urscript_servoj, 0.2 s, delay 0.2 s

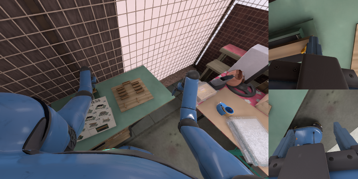R joints 2 33 79 0 -112 -2, 617 -234 202, 0 0 -100, 0 -100 0, 94. L joints 33 44 41 0 -81 -16, 591 550 108, 6 4 -100, 30 -95 -2, 0. Torso joints 722. Base. Camera 102 19 879, 57 14 -81, 24 -97 0
servoj([0.0344, 0.5756, 1.3743, -0.0005, -1.9501, -0.0347]) # right
rq_move(0) # right
servoj([0.5780, 0.7756, 0.7178, -0.0011, -1.4206, -0.2716]) # left
rq_move(255) # left
set_torso([0.722])
set_base([0.000, 0.000, 0.0000])

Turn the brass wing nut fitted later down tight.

servoj([0.0337, 0.5750, 1.3759, -0.0006, -1.9510, -0.0341]) # right
servoj([0.5818, 0.5805, 1.0645, -0.0037, -1.5745, 0.0446]) # left
set_base([0.000, 0.000, -0.0011])
